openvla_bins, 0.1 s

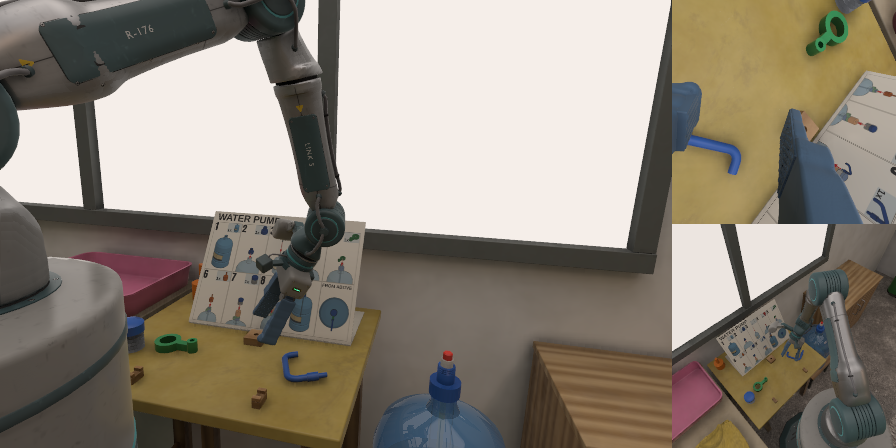R -154 186 831, -54 77 35, -23 -53 81, 69. Base. Camera 465, 3 -98 -21

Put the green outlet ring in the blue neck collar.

118 128 130 124 147 144 196 128 128 128
